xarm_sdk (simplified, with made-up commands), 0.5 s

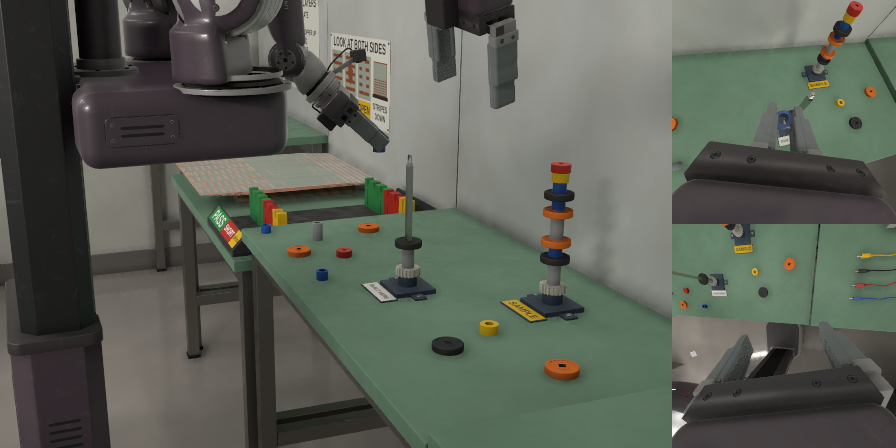R 323 -256 438, 23 23 -95, 17 -97 -19, 94. L 450 283 272, 69 -27 -68, -37 -93 -1, 22. Base. Camera -171 -1098 543, 35 90 -27, 93 -36 -1
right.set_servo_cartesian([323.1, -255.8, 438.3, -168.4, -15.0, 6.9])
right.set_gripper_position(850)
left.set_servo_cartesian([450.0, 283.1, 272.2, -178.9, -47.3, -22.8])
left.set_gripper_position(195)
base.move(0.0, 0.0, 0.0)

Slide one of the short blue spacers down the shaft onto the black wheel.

right.set_servo_cartesian([323.6, -256.4, 438.2, -168.4, -15.1, 6.9])
left.set_servo_cartesian([453.9, 238.0, 289.8, -179.2, -47.4, -28.7])
left.set_gripper_position(1)
base.move(0.0, 0.1, 0.0)
